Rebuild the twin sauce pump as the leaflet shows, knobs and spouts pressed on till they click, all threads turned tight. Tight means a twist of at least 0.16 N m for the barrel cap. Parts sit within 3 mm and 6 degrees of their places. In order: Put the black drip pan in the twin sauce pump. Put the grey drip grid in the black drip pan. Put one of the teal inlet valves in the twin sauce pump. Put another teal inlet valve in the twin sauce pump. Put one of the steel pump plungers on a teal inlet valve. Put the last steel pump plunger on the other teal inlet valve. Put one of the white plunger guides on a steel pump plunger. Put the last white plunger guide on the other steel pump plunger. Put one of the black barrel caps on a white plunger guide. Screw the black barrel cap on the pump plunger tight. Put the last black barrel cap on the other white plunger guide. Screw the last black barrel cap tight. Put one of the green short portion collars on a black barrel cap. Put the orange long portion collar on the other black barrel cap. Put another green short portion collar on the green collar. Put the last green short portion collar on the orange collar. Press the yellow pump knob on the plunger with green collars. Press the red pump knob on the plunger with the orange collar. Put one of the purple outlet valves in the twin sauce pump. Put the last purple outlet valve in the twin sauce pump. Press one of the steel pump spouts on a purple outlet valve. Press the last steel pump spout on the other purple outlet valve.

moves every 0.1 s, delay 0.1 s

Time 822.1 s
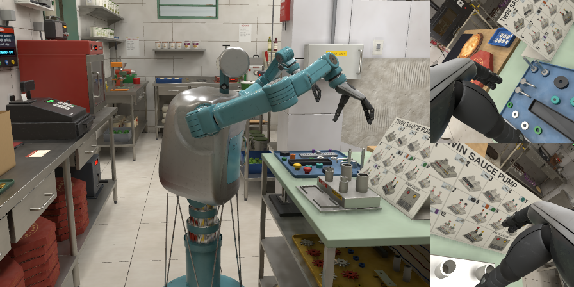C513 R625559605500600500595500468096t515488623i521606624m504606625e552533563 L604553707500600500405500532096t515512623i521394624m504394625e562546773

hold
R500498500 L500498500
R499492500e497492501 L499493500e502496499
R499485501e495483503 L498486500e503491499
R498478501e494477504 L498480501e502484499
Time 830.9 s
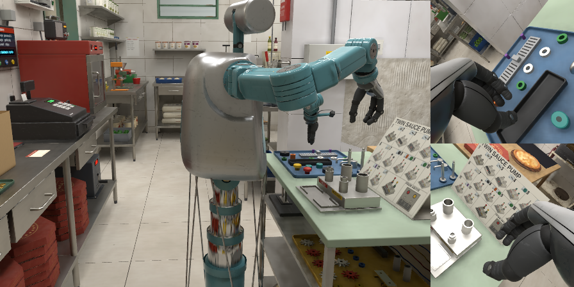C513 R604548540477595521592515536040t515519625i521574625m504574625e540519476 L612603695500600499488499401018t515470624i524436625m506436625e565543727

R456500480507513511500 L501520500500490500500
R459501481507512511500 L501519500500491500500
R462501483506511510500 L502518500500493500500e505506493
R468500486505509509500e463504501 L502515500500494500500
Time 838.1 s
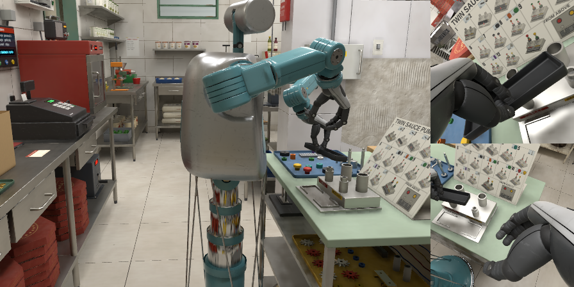C513 R576548529464583543593533514040t515519625i521574625m504574625e507520475 L594589599500600500406500467000t515461624i524448626m506447625e595528657

L486543474499512500500e488555486
L489547482500508500500e484555493
L493545489500505500500e483550499
L497539495e484541504
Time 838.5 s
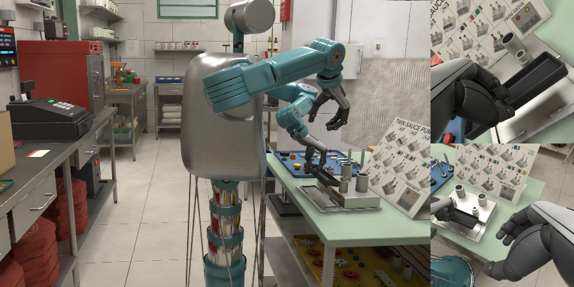C513 R576548529464583543593533514040t515519625i521574625m504574625e507520475 L589608590500600501402500480000t515461624i524448626m506447625e589550652

L499528499e488529505
L500517501499500499500e492517505
L500509501
hold
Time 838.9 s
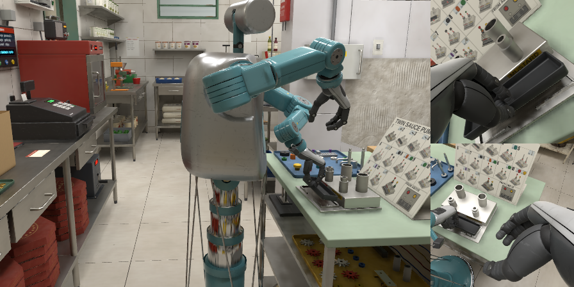C513 R576548529464583543593533514040t515519625i521574625m504574625e507520475 L589616589500600500402500481000t515461624i524448626m506447625e585558653

hold
hold
L500500501
L501502501500499500500e497506502
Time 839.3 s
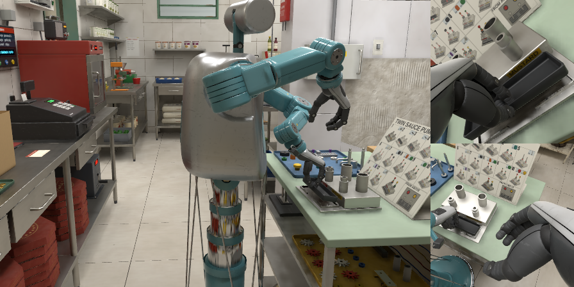C513 R576548529464583543593533514040t515519625i521574625m504574625e507520475 L589617589500600500402500481000t515461624i524448626m506447625e585558654

L501504501500498500500e495510502
L500505501e495510502
L500505500e495508502
L500505500e495508502
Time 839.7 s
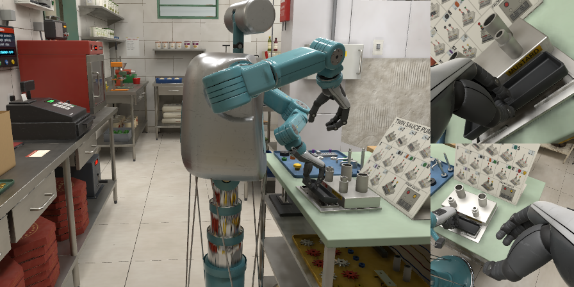C513 R576548529464583543593533514040t515519625i521574625m504574625e507520475 L589619590500600500402500479000t515461624i524448626m506447625e583562655

L500505500e495508502
L500505500e495509502
L500505500e494508502
L500505500e494508502
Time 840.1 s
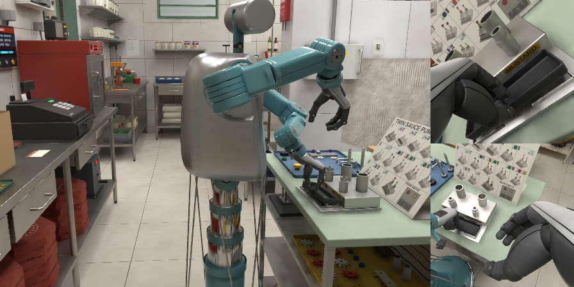C513 R576548529464583543593533514040t515519625i521574625m504574625e507520475 L589621590500600500402500479000t515461624i524448626m506447625e581566655

L500505500t503491497e494508502
L500506500e494508502
L500505500e494508502
L500505500e494508502
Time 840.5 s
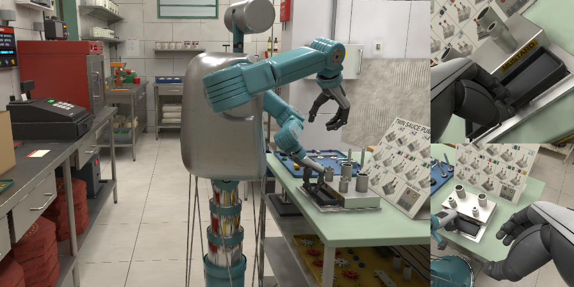C513 R576548529464583543593533514040t515519625i521574625m504574625e507520475 L589623590500600500402500479000t516461624i524449625m506447624e578569656

L500500500e500499500
hold
L500500500
hold
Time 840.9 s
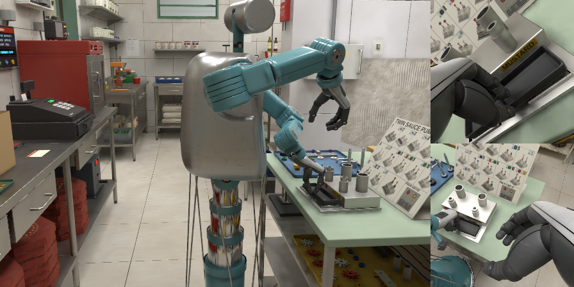C513 R576548529464583543593533514040t515519625i521574625m504574625e507520475 L589623590500600500402500479000t516462624i524449626m506447624e578569656

hold
hold
L500495500
L500489500e499502501
L500487500e498504502
